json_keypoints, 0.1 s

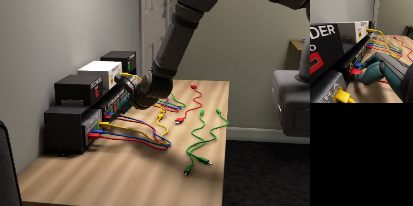R 599 -93 800, 72 0 -69, -1 -100 -1, 5, tips 11 28 103, 13 53 106, 6 38 52. Base. Camera 283 1009 1165, 17 -95 -28, -98 -17 -1
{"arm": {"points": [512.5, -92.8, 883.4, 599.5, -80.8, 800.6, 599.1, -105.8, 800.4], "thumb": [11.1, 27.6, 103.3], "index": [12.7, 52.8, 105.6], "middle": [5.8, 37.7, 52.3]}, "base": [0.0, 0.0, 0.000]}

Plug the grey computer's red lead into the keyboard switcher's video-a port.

{"arm": {"points": [518.1, -91.0, 882.6, 605.2, -80.8, 800.1, 605.1, -100.8, 799.9], "thumb": [17.5, 57.5, 89.0], "index": [19.4, 19.7, 88.2], "middle": [5.8, 37.3, 52.8]}, "base": [0.1, 0.0, 0.000]}
